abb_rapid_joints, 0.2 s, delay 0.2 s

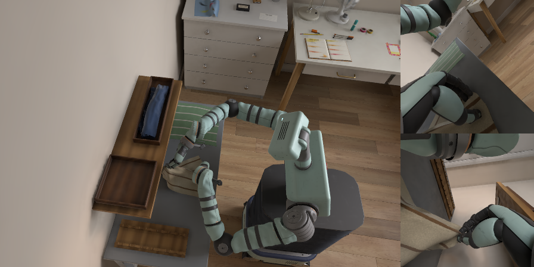R joints 92 43 -44 91 81 -56 -12, 685 20 929, 63 18 -75, 9 95 30, 0, tips 14 36 105, 18 47 105, 4 43 107. L joints 78 34 -36 102 109 -100 14, 523 -14 813, 1 -2 -100, -5 100 -2, 26, tips 12 -20 104, 17 -59 105, 3 -58 105. Torso joints 86. Base. Camera 522 623 2111, 3 -55 -83, -99 -11 4
T_ROB_R: MoveAbsJ [91.8,42.7,-44.5,91.4,80.6,-55.8,-11.6], vmax, fine, tool0;
T_ROB_R: g_MoveTo 0.0;
T_ROB_R: Set_thumb [14.2,35.8,104.5];
T_ROB_R: Set_index [17.9,47.3,104.8];
T_ROB_R: Set_middle [4.0,42.8,106.6];
T_ROB_L: MoveAbsJ [78.1,33.6,-35.6,101.9,108.9,-99.7,13.7], vmax, fine, tool0;
T_ROB_L: g_MoveTo 26.0;
T_ROB_L: Set_thumb [12.4,-19.8,104.4];
T_ROB_L: Set_index [17.5,-58.5,104.9];
T_ROB_L: Set_middle [3.3,-58.3,105.4];
Set_torso [85.6];
Set_base [0.0,0.0,0.0];

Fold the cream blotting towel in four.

T_ROB_R: MoveAbsJ [91.9,42.8,-44.4,91.3,80.7,-55.9,-11.6], vmax, fine, tool0;
T_ROB_R: Set_thumb [13.7,48.8,99.4];
T_ROB_R: Set_index [16.8,40.3,102.3];
T_ROB_R: Set_middle [3.3,35.8,102.6];
T_ROB_L: MoveAbsJ [78.0,33.0,-35.8,101.5,108.2,-99.4,13.5], vmax, fine, tool0;
T_ROB_L: g_MoveTo 13.6;
T_ROB_L: Set_thumb [12.4,-26.9,104.9];
T_ROB_L: Set_index [17.5,-51.7,105.5];
T_ROB_L: Set_middle [3.3,-50.2,105.5];
Set_base [0.1,-0.1,0.0];
